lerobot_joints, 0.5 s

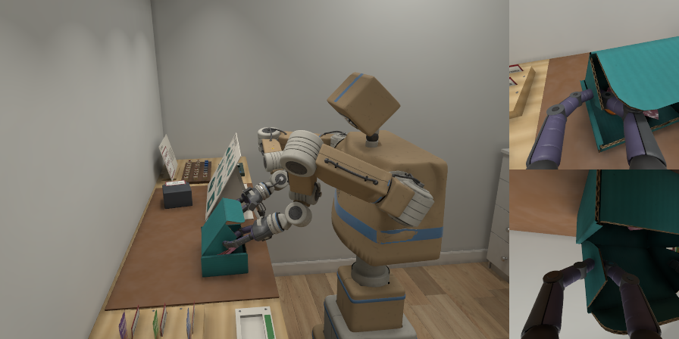R joints 95 32 -100 129 -54 -66 60, 491 -114 114, 86 29 -41, -32 95 0, 0, tips 0 -6 143, 0 6 147. L joints 122 -7 -128 125 -72 -56 -55, 484 72 114, 88 -22 -42, -24 -97 0, 0, tips 0 7 145, 0 -7 145. Torso joints 460. Base. Camera 487 1186 693, -8 -95 -30, -100 9 -3
{"right_j1.pos": 95.3, "right_j2.pos": 32.2, "right_j3.pos": -100.4, "right_j4.pos": 129.5, "right_j5.pos": -53.9, "right_j6.pos": -66.2, "right_j7.pos": 59.6, "right_grip.pos": 0, "right_thumb_x.pos": 0.0, "right_thumb_y.pos": -6.4, "right_thumb_z.pos": 143.2, "right_index_x.pos": 0.0, "right_index_y.pos": 6.4, "right_index_z.pos": 146.5, "left_j1.pos": 121.7, "left_j2.pos": -6.6, "left_j3.pos": -128.4, "left_j4.pos": 124.6, "left_j5.pos": -71.7, "left_j6.pos": -56.0, "left_j7.pos": -55.3, "left_grip.pos": 0, "left_thumb_x.pos": 0.0, "left_thumb_y.pos": 6.7, "left_thumb_z.pos": 145.0, "left_index_x.pos": 0.0, "left_index_y.pos": -7.1, "left_index_z.pos": 144.6, "t1.pos": 460.5, "forward.pos": 0.0, "left.pos": 0.0, "turn_left.pos": 0.0}

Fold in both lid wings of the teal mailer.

{"right_j1.pos": 95.7, "right_j2.pos": 37.2, "right_j3.pos": -100.5, "right_j4.pos": 134.0, "right_j5.pos": -50.8, "right_j6.pos": -61.5, "right_j7.pos": 54.1, "right_grip.pos": 5, "right_thumb_x.pos": 0.0, "right_thumb_y.pos": -12.1, "right_thumb_z.pos": 143.8, "right_index_x.pos": 0.0, "right_index_y.pos": 12.5, "right_index_z.pos": 147.1, "left_j1.pos": 121.7, "left_j2.pos": -6.1, "left_j3.pos": -128.1, "left_j4.pos": 124.6, "left_j5.pos": -70.3, "left_j6.pos": -55.9, "left_j7.pos": -57.2, "left_grip.pos": 0, "left_thumb_x.pos": 0.0, "left_thumb_y.pos": -17.4, "left_thumb_z.pos": 129.3, "left_index_x.pos": 0.0, "left_index_y.pos": 27.3, "left_index_z.pos": 120.9, "t1.pos": 460.3, "forward.pos": 0.0, "left.pos": 0.0, "turn_left.pos": 0.0}
